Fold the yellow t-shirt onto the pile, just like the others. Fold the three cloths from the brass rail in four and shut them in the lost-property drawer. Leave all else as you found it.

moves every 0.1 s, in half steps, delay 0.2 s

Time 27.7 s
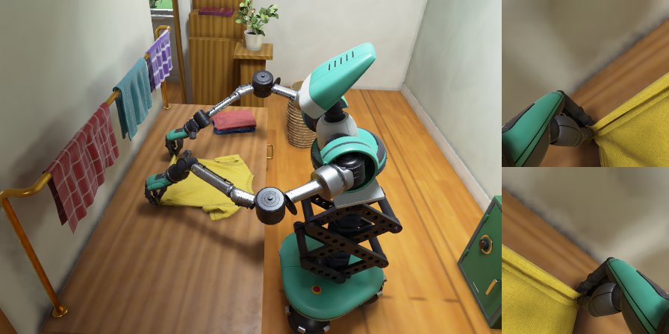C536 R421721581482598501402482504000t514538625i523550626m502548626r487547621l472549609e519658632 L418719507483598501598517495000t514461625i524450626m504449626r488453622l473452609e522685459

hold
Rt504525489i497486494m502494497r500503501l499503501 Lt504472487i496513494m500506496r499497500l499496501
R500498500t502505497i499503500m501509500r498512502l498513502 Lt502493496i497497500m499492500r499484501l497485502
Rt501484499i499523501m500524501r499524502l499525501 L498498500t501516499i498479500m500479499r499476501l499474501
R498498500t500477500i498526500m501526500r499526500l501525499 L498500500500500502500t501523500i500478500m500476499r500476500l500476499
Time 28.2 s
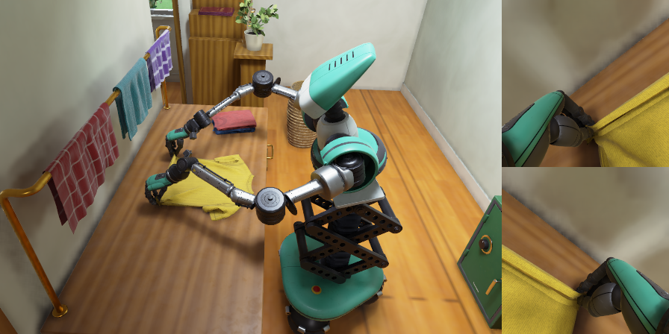C536 R421721581482598501402482505000t514538624i525550626m502549626r487549622l471551610e519658632 L418719507482598501598518495000t514460625i523449626m504448626r487451622l472449610e522685459

Rt500477501i498522499m502519499r501518499 L498498500t501526500i499480499m501482499r501486499l502488499
R498500500500500502500t500489501i498510499m502509499l502508498 L498500500500500502500t500513500i499488499m500492500r501492499l502492498
Rt500497500r501503499 L498498500i499495499
R498500500 L498500502500500502500
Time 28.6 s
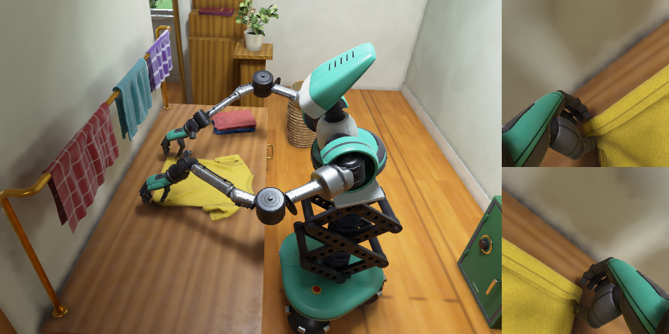C536 R421721581482598501402482505044t515517624i522576626m504576625r487576622l472578610e519658632 L417719507482598501598518495044t515483624i521425626m504423625r487425622l472424610e522685459

R498498500500500502500 Lt500499500l500499500
R498498500 L498498500500500502500
hold
R498500500500500502500 L498498500500500502500
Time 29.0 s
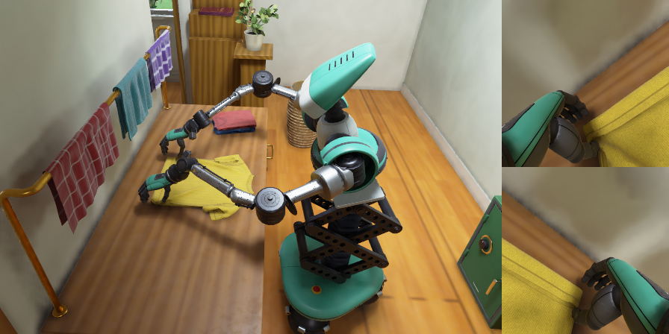C536 R420721581480598501402480504047t515516624i521578626m504578625r487578622l473580609e519658632 L417719507481598501598519495047t515484624i521422625m504422625r487422622l473420609e522685460

R498500500
hold
L500500500
R500498500
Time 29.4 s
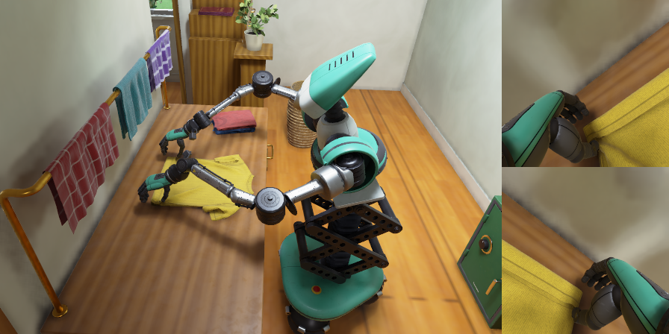C536 R420721581480598501402480504047t515516624i521578626m504578625r487578622l473580609e519658632 L416719507480598501598520495047t515484624i521422625m504422625r487422622l473420609e522685460

L500500500500500502500
hold
hold
L500498500
hold
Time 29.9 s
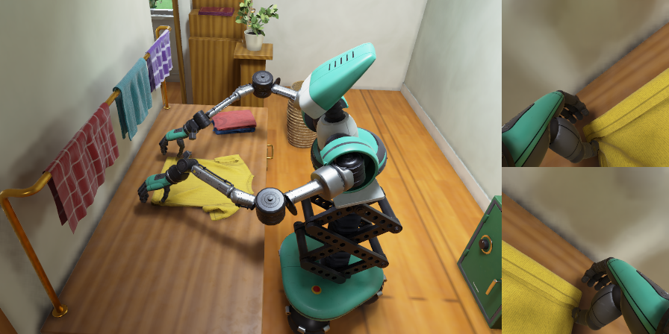C536 R420721581480598501402480504047t515516624i521578626m504578625r487578622l473580609e519658632 L416719507479598501598521495047t515484624i521422625m504422625r487422622l473420609e522686460

B505500500
B512499500
B520498500
R494506500500500500500 B524498500
B526498500
B522499499
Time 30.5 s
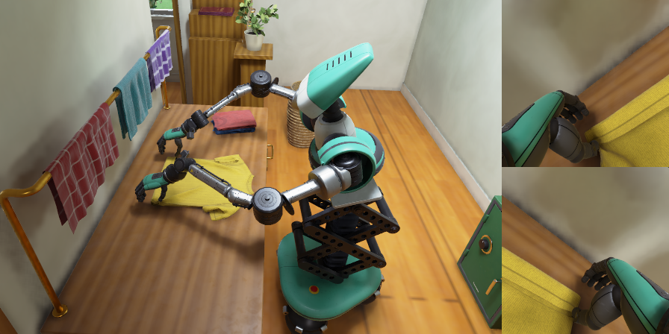C536 R415720581479598501402479504047t515516624i521578626m504578625r487578622l473580609e512658632 L411719507479598501598521495047t515484624i521422625m504422625r487422622l473420609e515686460

B516499500
hold
hold
hold
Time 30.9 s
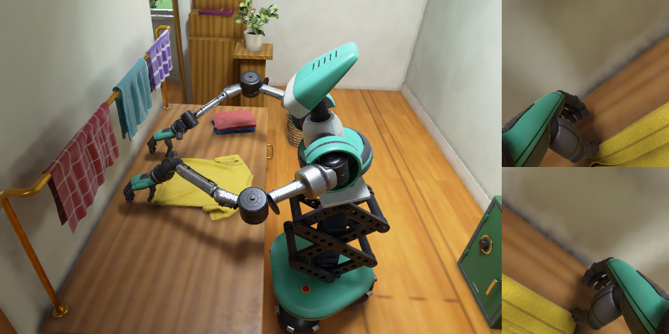C536 R406721581479598501402479504047t515516624i521578626m504578625r487578622l473580609e505658632 L402720508479598501598521495047t515484624i521422625m504422625r487422622l473420609e508686460

hold
hold
hold
hold
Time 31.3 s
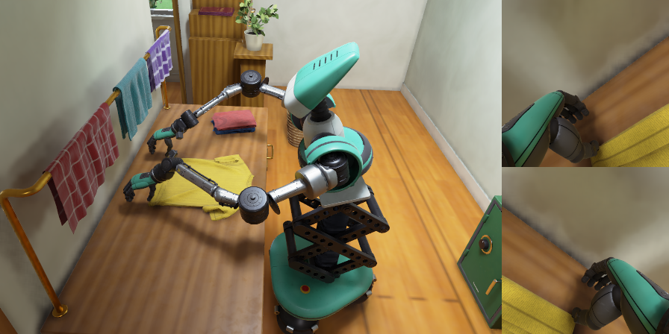C536 R407721581479598501402479504047t515516624i521578626m504578625r487578622l473580609e505658632 L403719508479598501598521495047t515484624i521422625m504422625r487422622l473420609e509686460

hold
R506494498t500504500i500497500m500497500r500497500l500496500 L506494502t500497500i500502500m500503500r500503500l500503500
R512492498500500498500t500509500i500491500m500492500r500492500l500490500 L510492504500500498500t500492500i500508500m500508500r500509500l500509500
R518490496t500512500i500488500m500488500r500488500l500487500 L514490504500500496500t500488500i500511500m500512500r500513500l500512500
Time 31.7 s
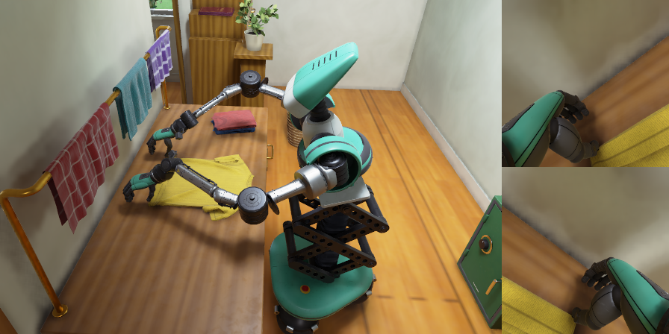C536 R406721581479598501402479504047t515516624i521578626m504578625r487578622l473580609e505658632 L403719508479598501598521495047t515484624i521422625m504422625r487422622l473420609e509686460

R524488494500500496500t500511500i500487500m500488500r500488500l500488500 L518488506500500496500t500489500i500511500m500512500r500513500l500512500
R528488492500500496500t500509500i500494500m500495500r500495500l500495500 L522488508500500496500t500490500i500510500m500505500r500506500l500505500
R530490492498500496500t500503500i500495500m500495500r500495500l500496500 L526492508500500496500t500497500i500504500m500505500r500504500l500505500
R534496494498500496500t500503500 L530496508500500496500t500497500i500504500m500504500
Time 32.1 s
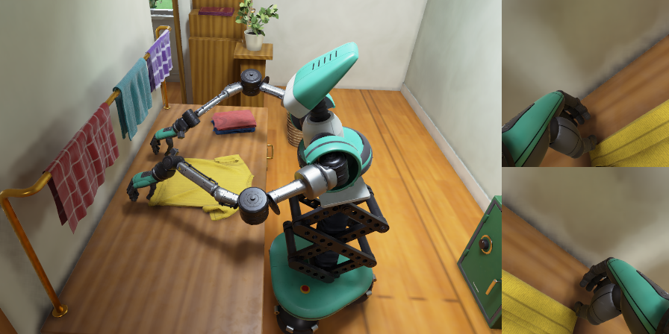C536 R410719580481598501402481504020t515529624i521564626m504564626r487565622l472565609e507656634 L406717509481598501598519495022t515472624i521434625m504435625r487437622l473433609e509685459

R536500493500500496500t500504498i500495498m500497499 L534500508500500496500t500497499i500501500m500502500
R538502491500500496500t500501500i500499500m500499500 L536502507500500496500t501489497i500506499m500503499
R538504491500500496500 L534502508500500496500t500498500i500501500m500501500
R530504494500500496500t500499501 L528504508500500496500t500494498i500503499m500503499
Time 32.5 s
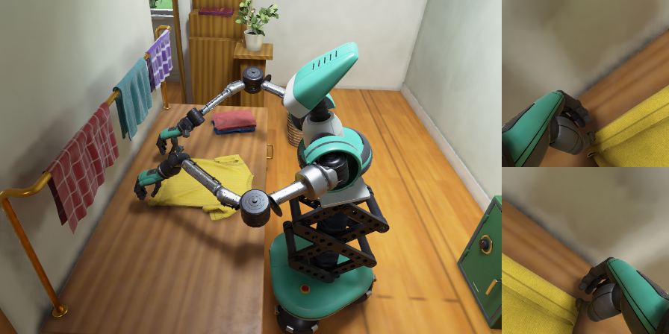C536 R417718579483599501402483505011t515534623i521559625m504561625r487561622l472563609e509654637 L412717510483599501598517495013t515467624i521439625m504439625r487439622l472437609e511686455

R520506496 L520506506t499505502i500498501m500499501
R510508498 L510510504t499504501m500499500
R506510498500500498500 L504510500500500498500
R502506500
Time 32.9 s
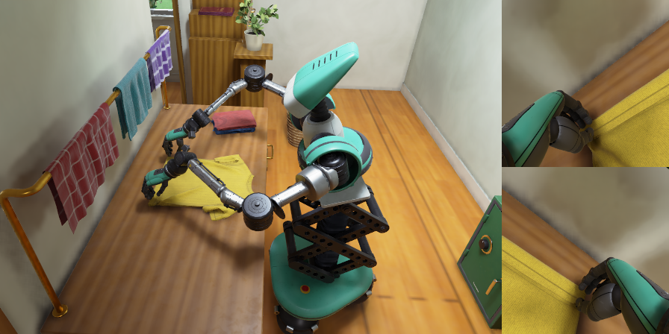C536 R423720577485599501401485505013t515533624i521561626m504561626r487561622l472563609e510654638 L417718512485599501599515495008t515464624i521441625m504440625r487439622l472437609e512687454

L500500500
hold
hold
R500502500 L500502500
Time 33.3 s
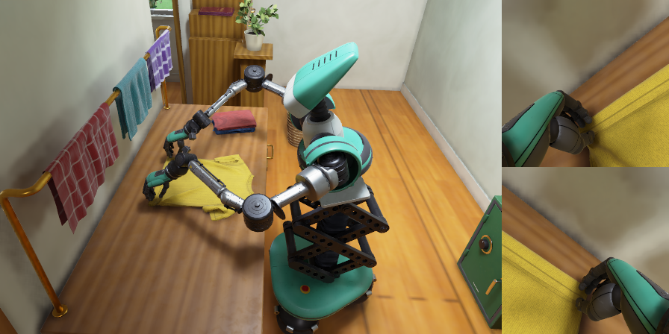C536 R423721577486599501401486505013t515533624i521561626m504561626r487561622l472563609e510654638 L418719511486599501599514495012t515467624i521440626m504440625r487439622l472437609e512687454

R500506500 L500506500
R500512500 L500512500
R500514500 L500516500
R500516500 L502516500
R502516500 L502516500
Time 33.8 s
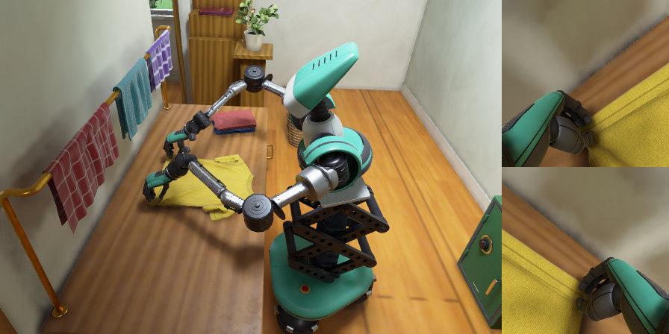C536 R423722577486599501401486505013t515533624i521561626m504561626r487561622l472563609e509655638 L417721511486599501599514495012t515467624i521440626m504440625r487439622l472437609e513688454

R502514500 L502512500
R500510500 L500510500
hold
hold
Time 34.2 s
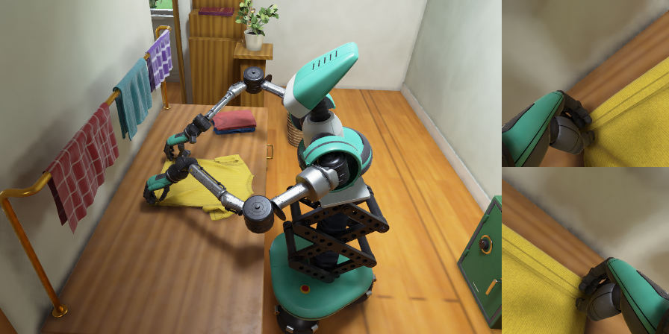C536 R423726577486599501401486505013t515533624i521561626m504561626r487561622l472563609e509656638 L418724511486599501599514495012t515466624i521440626m504439625r487439622l472437609e513689454

R500502500
R500504500 Lt501501501
hold
R500504500
hold
Lt501502500
R498504500500500498500t500497501i500502500m500502500r500502500l500503500 L500504500500500498500t501504500i500498500m500498500r500498500l500498500
R494504502500500490500t500490500i500508500m500508500r500508500l500508500 L494504500500500490500t501511500i500492500m500492500r500492500l500492500
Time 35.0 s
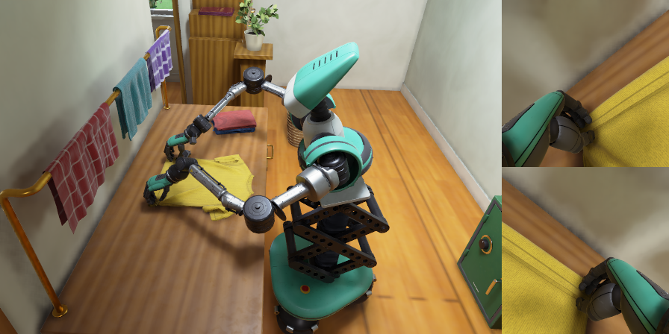C536 R423726577486599500401486505012t515534624i521561626m504561626r487561622l472563609e509656637 L418724511486599501599514495012t515466624i521440626m504439625r487439622l472437609e513689454

R490504502500500482500t500482500i500513500m500512500r501509500l500512501 L490504500500500482500t501519500i500487500m500487500r500488500l500490500e482482522
R490506500500500484500t500474499i500516500m500516500r501512500l500515500 L490504500500500484500t501526499i500481499m500484500r500485500l500487500
R492504500500500492500t500470498i500517500m500517500r500516500l500516500 L492504500498500492500t501530498i500477498m500483500r500483500l500483500
R494504500500500496500t501468497i500517500m500520500r499520500l501514499 L494504500500500496500t500531496i500481499m500484500r500487500l500481499
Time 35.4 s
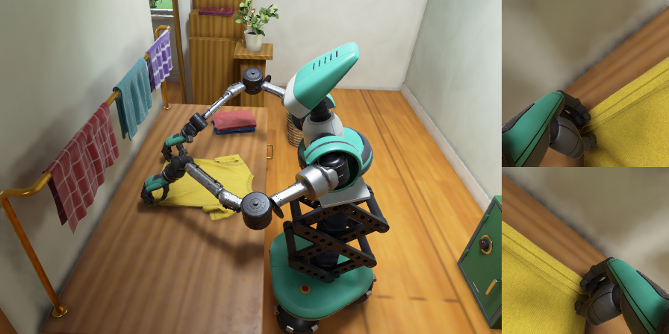C536 R422726577495600500400495505038t515520624i521573626m504573625r488571622l472576610e507656635 L416724511495600501600505495040t516481624i521426626m504427625r487427622l472426609e510687457

R494504500500500496500t501471496i500515500m500515500r500518500l501511498 L492504500500500496500t500528496i500487500m500485500r500486500l500485497
R492504500t500481496 L492502500t500518497i500495501r500489499
R492500500t500492498i500504499l500503499 L492498500t500508499
R494498500t499505502 L492498500t499493502m500497500
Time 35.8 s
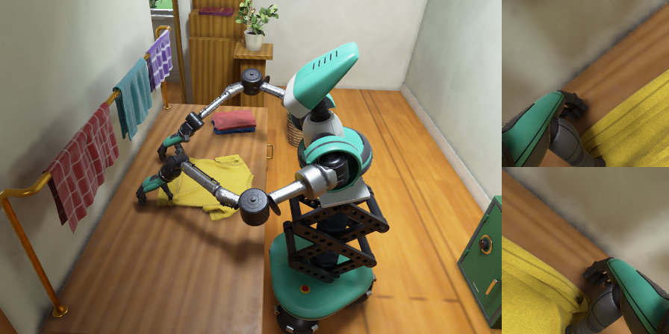C536 R420727577498600500400498505093t516485620i521593626m504593626r488593622l473592608e506656634 L415725512498600500600502495094t516515620i521406625m504408625r487408622l472406607e509686460

R492498500t499512504 L492498500t499487504m500499500
R492500500t499513504e496508496 L492498502t499486504
R492500500t500513502e496508496 L492500500t500488502
R492502500t500511502e496512498 L492502500t500491501
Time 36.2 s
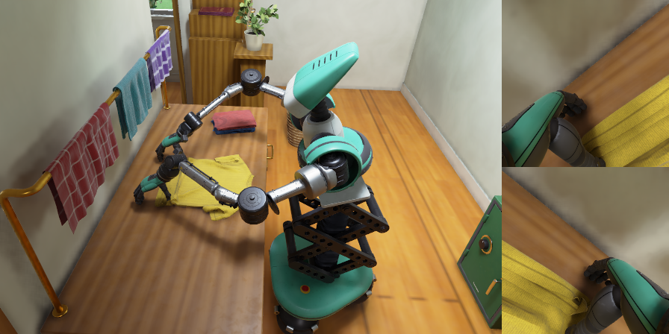C536 R419727577498600500400498505087t515492623i521594625m504594626r488594622l473593608e506657633 L413724512498600500600502495086t515507623i521406625m504406625r487405621l472405607e508686461

R492502502500500500500t501510501e496514498 L492502500t500493501
R492504502e498518502 L492502500500500498500t500495501
R492504502e498514500 L492502500
R492504500500500500500e496518498 L492504500
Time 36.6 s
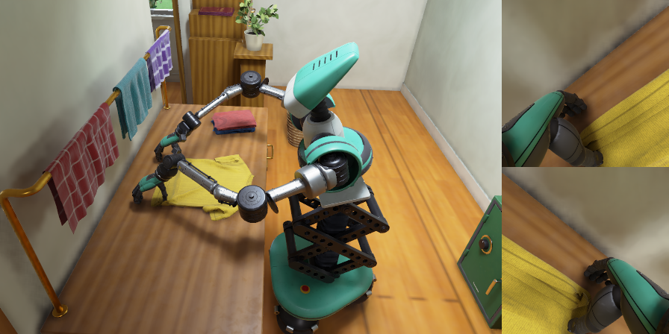C536 R417726577498600500400498505077t515502624i521594625m504594626r488594622l473593608e505659632 L412724512498600500600502495078t515498625i521406625m504406625r487405621l472405607e508685463

R492504500e496518498 L490502500
R492504502e498514500 L490502500t500499500
R494502502t501502501e498508500 L492502500
L492502500
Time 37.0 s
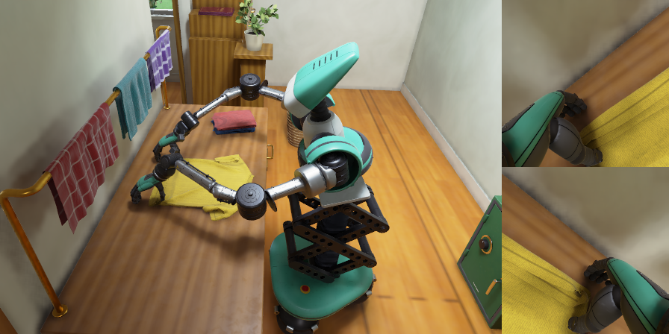C536 R416726577499600500400499505077t515502624i521594625m504594626r488594622l473593608e505662632 L410724512499600500600501495078t515498625i521406625m504406625r487405621l472405607e507685464

Rt500501501 L492502500t501499500
R498504502 Lt501499500
Rt500501500
hold
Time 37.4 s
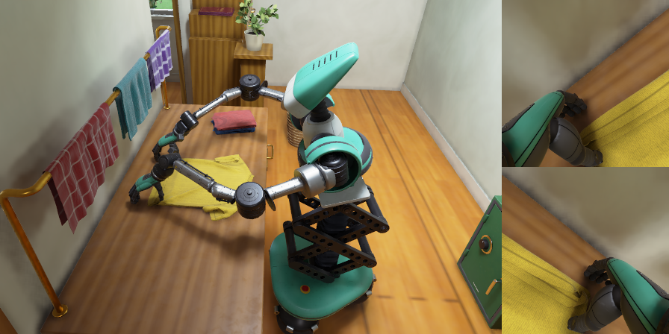C536 R416726578499600500400499505078t515501625i521594625m504594626r488594622l473593608e505663632 L409724512499600500600501495079t515500624i521406625m504406625r487405621l472405607e506685465

R500504500
Rt500501500i500497501m500499500l500496501 Lt501497500i500501500m500501500r500502500l500504502
R502500500t499505500i500492501m500494500r500494500l500488502 L498498500t500492500i500507500m500507500r500508500l500514502
R502496500500500502500t499510500i500488500m500488500r500489500l500491501 L500494500500500502500t500487500i500512500m500512500r500513500l500517502
R504490500500500504500t500511500m500488500r500489500l500494500e504482504 L502488500500500504500t500487500i500512500m500512500r500513500
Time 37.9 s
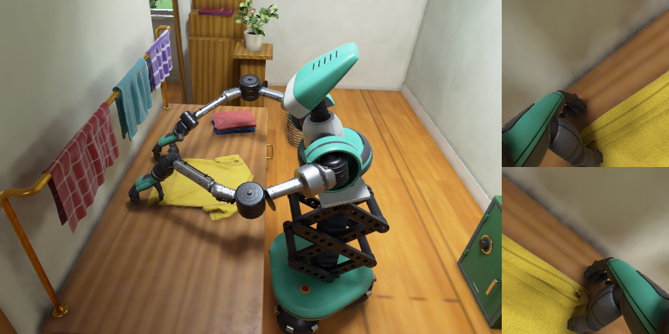C536 R416726578499600500400499505075t515501625i521590626m504592626r488593622l473587609e505663632 L409724512499600500600501495075t515498624i521409625m504408625r487408621l472411609e506685465

R506482502500500506500t500510500i500491500m500488500r500489500l500495500e506474506 L504484500500500506500t500489500i500512500m500512500r500511500
R510478500500500506500t500509500i500495500m500495500r500495500 L506480500500500506500t500496500i500502500m500501500r500504500l500498500
R510480502500500506500t500502500i500495500m500495500r500495500 L508480500500500506500t500502500i500501500m500501500l501500500
R510482502500500506500t500503500i500497500r500496500 L508482500500500506500t500498500i500503500m500503500r500502500
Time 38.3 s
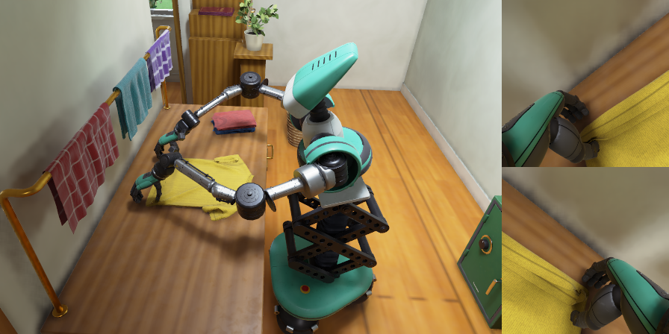C536 R417724578496600500400496505049t515514625i521578626m504577626r488579622l473579609e506659634 L410722512496600500600504495047t515484624i521422625m504422625r487423621l472422609e507685463

R510486502500500506500t500500499i500499500m500499500r499495500l500498500 L510486500t500492499i500506499m500503499r500505500l500504500
R512488500500500506500t500509499i500495499m500498499r499499500l500499500 L512488498500500504500t500499500i500501500m500501500r500501500l500501500
R512488502500500506500t500503500i500499500m499500500 L514488494500500506500t500498500i500501500m500501500r500502500l500501500
R512488502t500501500l500501500 L516490492500500506500t501489499i500506500m500504500r500499500l500499500
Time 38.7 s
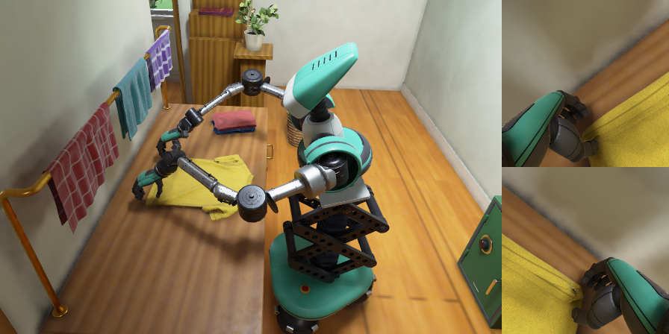C536 R419721578491600500401491505042t515517624i521575625m504575625r487575622l473577609e508657636 L411718512492600500600508495041t515480624i521426625m504423625r487425621l473424609e508684460

R512490504500500504500m500501500 L518490490500500506500t500500501i500501500m500502500l500499500
R512492504500500504500 L518492490t500503500i500498500
R512494506502500506500e508486508 L518494488500500504500
R510494504e508484506 L518496490
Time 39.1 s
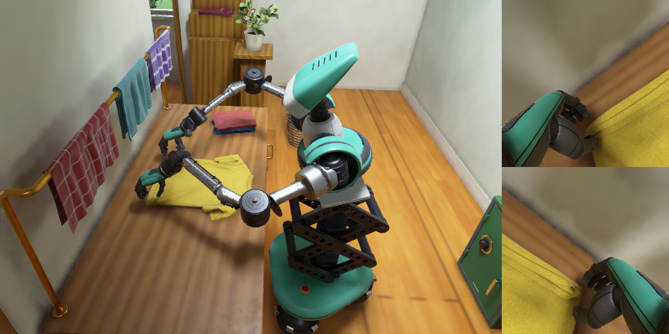C536 R421719579488599500401488505041t515519624i521575626m504575625r487576622l473578609e509656639 L414716510488599500599512495038t515479625i521427625m504425625r487425621l473423609e511685455

R508496502500500504500e506486504 L514498490500500502500t500501500
R504498502e504490502 L508500494500502502500
hold
L500498500500500500500
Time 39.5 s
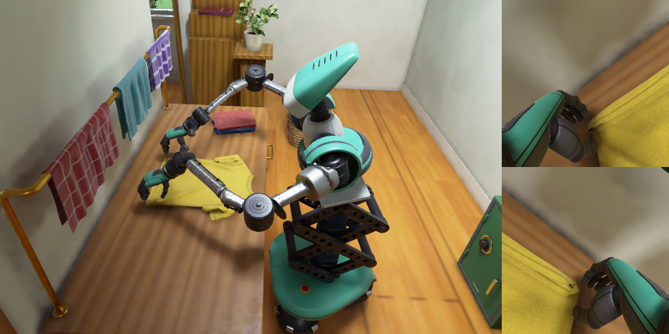C536 R422718579485599501401485505041t515519624i521575626m504575625r487576622l473578609e511654640 L417716508486599501599514495042t515482624i521425625m504425625r487425621l473423609e513686452

hold
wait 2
R508484506
R514466512
R522448522
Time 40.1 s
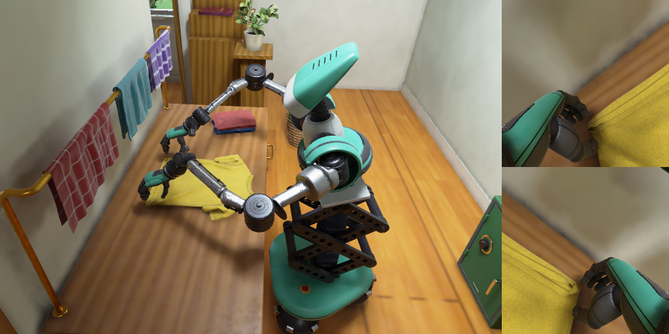C536 R422718579485599500401485505041t515519624i521575626m504575625r487576622l473578609e511653640 L417716508486599501599514495042t515482624i521425625m504425625r487425621l473423609e513685452

R530440530502500498500
R539440539
R543444545
R545452551
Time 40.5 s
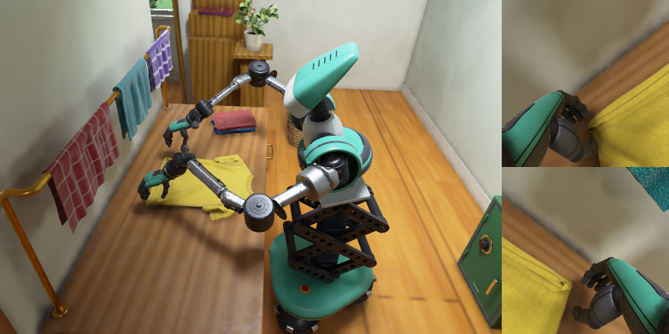C536 R427707584486599501401486505041t515519624i521575626m504575625r487576622l473578609e517648646 L417716508486599501599514495042t515482624i521425625m504425625r487425621l473423609e513685452

R547456557
R549462561e559512553
R551464565e563522553
R553468569
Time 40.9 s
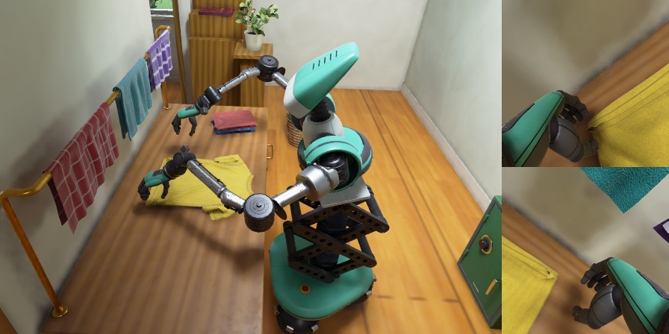C536 R437698595486599501401486505041t515519624i521575626m504575625r487576622l473578609e529648657 L417716508486599501599514495042t515482624i521425625m504425625r487425621l473423609e513685452

R555474571500500498500
R555480571
R553486569
R545492559
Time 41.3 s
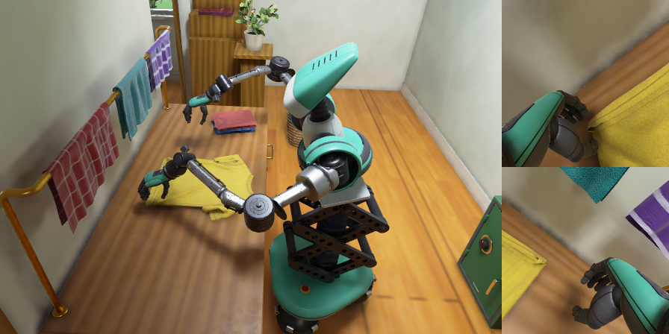C536 R447691609486599501401486505041t515519624i521575626m504575625r487576622l473578609e544655667 L417716508486599501599514495042t515482624i521425625m504425625r487425621l473423609e513685452

R533496546
R516500524
R506500508
hold
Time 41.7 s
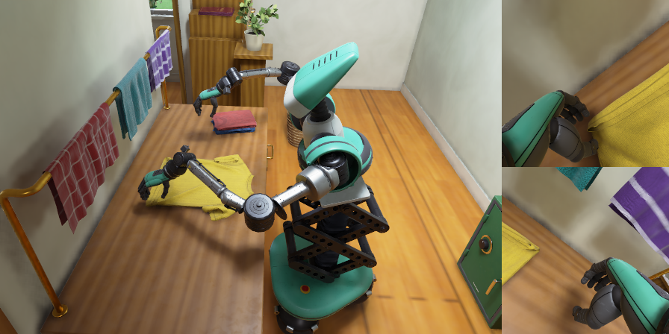C536 R456690620486599501401486505041t515519624i521575626m504575625r487576622l473578609e553661671 L417716508486599501599514495042t515482624i521425625m504425625r487425621l473423609e513685452

hold
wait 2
R498500500
hold
hold
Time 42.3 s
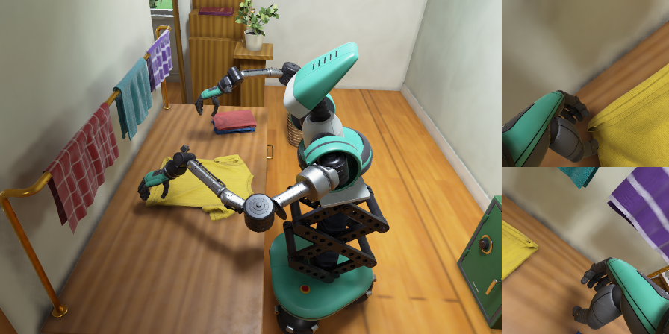C536 R456690620486599501401486505041t515519624i521575626m504575625r487576622l473578609e553661671 L417716508486599501599514495042t515482624i521425625m504425625r487425621l473423609e513685452

hold
R500498502
R500498504
R500498510500502500500
R502500516500504500500
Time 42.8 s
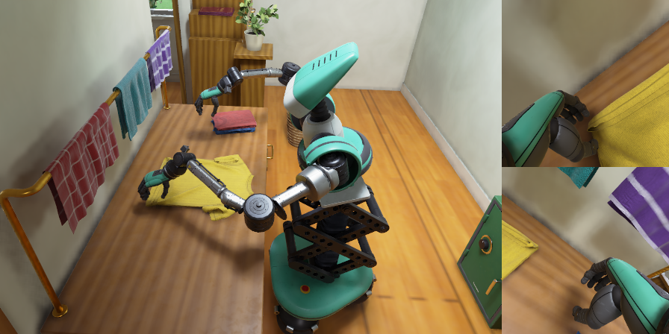C536 R456690620486599501401486505041t515519624i521575626m504575625r487576622l473578609e553661671 L417716508486599501599514495042t515482624i521425625m504425625r487425621l473423609e513685452

R502500524500508500500
R502500528500510500500
R502500534498510500500
R503502538498510500500
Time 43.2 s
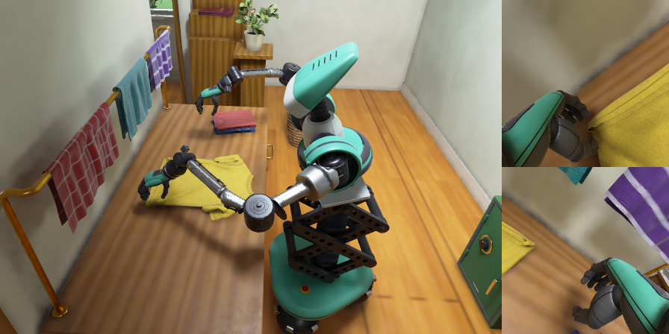C536 R456690624486599501401486508041t515519624i521575626m504575625r487576622l473578609e555662671 L417716508486599501599514495042t515482624i521425625m504425625r487425621l473423609e513685452

R503504542498512500500
R505506542498514500500
R505510542496514500500
R505512540494514500500
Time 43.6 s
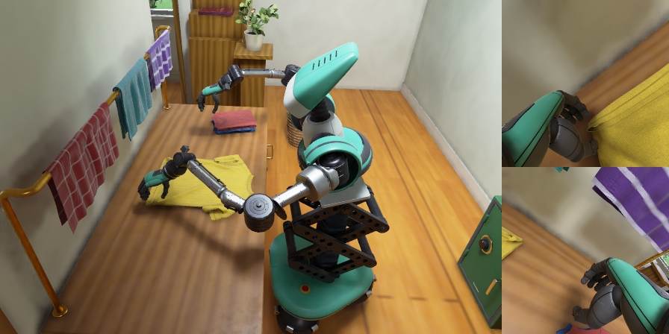C536 R457691632487599501402487516041t515519624i521575626m504575625r487576622l473578609e558665672 L417716508486599501599514495042t515482624i521425625m504425625r487425621l473423609e513685452

R505516538492512500500
R502518532492512500500e516518502
R500520526492510498500e510516500
R498522516490510498500e506512500
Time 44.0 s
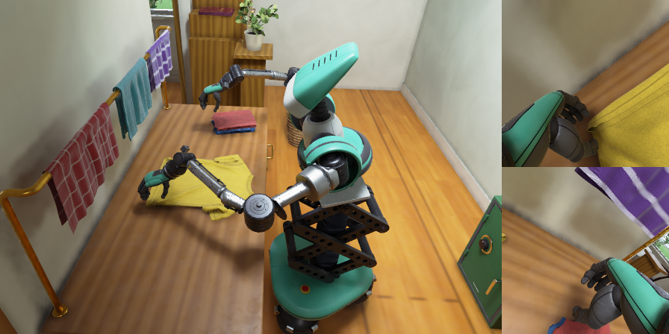C536 R457694640486599498404487526041t515519624i521575626m504575625r487576622l473578609e562669673 L417716508486599501599514495042t515482624i521425625m504425625r487425621l473423609e513685452

R494524506490508498500e502506500
R492526494490504498500e480566492 Le502492498
R488524484490502498500e470580488
R477526462488496498500e456588485
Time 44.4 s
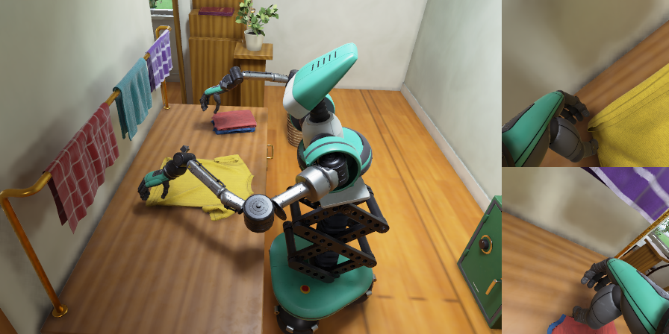C536 R457699642487599492406491533041t515519624i521575626m504575625r487576622l473578609e563671673 L417716508486599501599514495042t515482624i521425625m504425625r487425621l473423609e513685452

R465538432486490498500e436586479
R455536409488486496500e422574475
R451522395492482498500e416556471
R455508395496482500500e418534471
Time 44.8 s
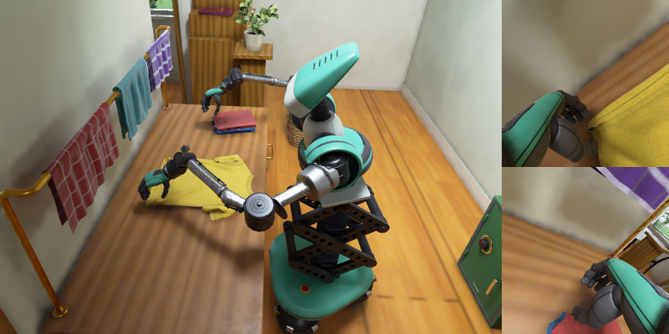C536 R456702642488598487407493536041t515519624i521575626m504575625r487576622l473578609e559682672 L417716508486599500599514495042t515482624i521425625m504425625r487425621l473423609e513685452

R465500406500484502500e430516475
R473496426502488502500e446504481
R477492436504488502500e452496481
R479488436506488502500e454490481
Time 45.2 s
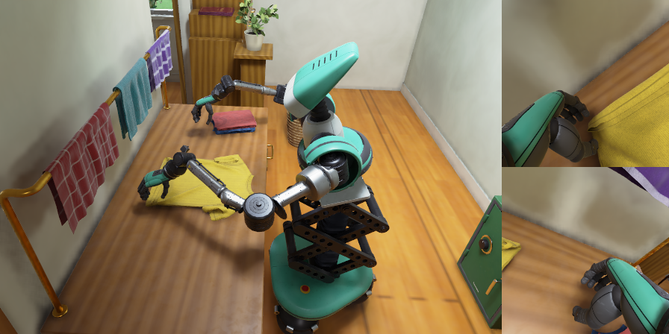C536 R448704623490598484403494525041t515519624i521575626m504575625r487576622l473578609e544687666 L417716508486599500599514495042t515482624i521425625m504425625r487425621l473423609e513685452

R481486438508488504500e456486481
R483484442508488504500e458484481
R485482448510488504500e462480483
R487482454510490504500e466478482
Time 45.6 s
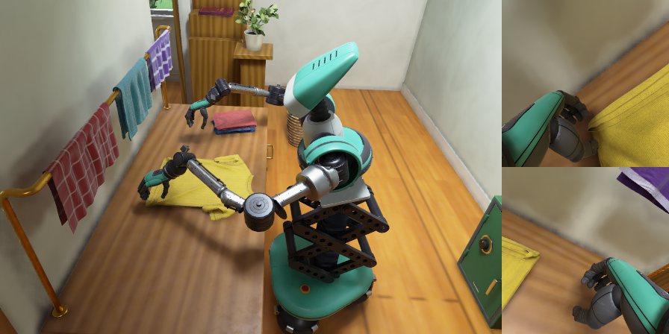C536 R443702611490599488402492517041t515519624i521575626m504575625r487576622l473578609e535685662 L417716508486599500599514495042t515482624i521425625m504425625r487425621l473423609e513685452

R489484460510492504500e470478484
R494484466510494504500e474478486
R496486470510494504500e478480488
R494486476508494504500e482480488
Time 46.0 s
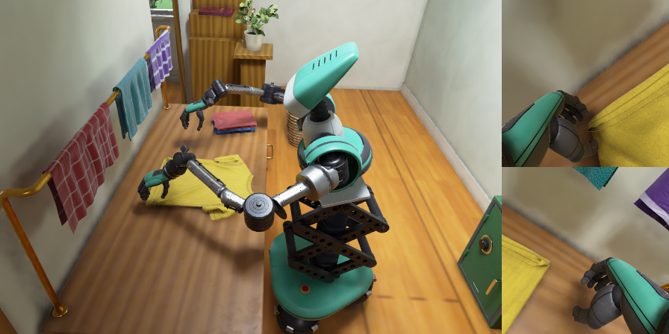C536 R441699602488599494401489510041t515519624i521575626m504575625r487576622l473578609e528680659 L417716508486599500599514495042t515482624i521425625m504425625r487425621l473423609e513685452

R496488482506496502500e486484490
R498492488506498502500e490488494
R500496494e494492496
hold
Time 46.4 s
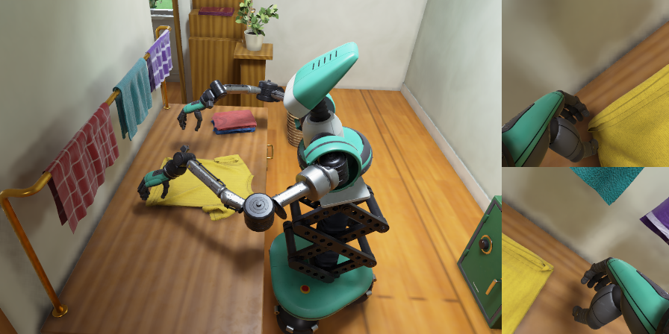C536 R439696598487599499401487506041t515519624i521575626m504575625r487576622l473578609e525677657 L417716508486599501599514495042t515482624i521425625m504425625r487425621l473423609e513685452

R500498498
hold
hold
Rt500499500i500501500 Lt500501500i500499500m500499500r500499500l500499500
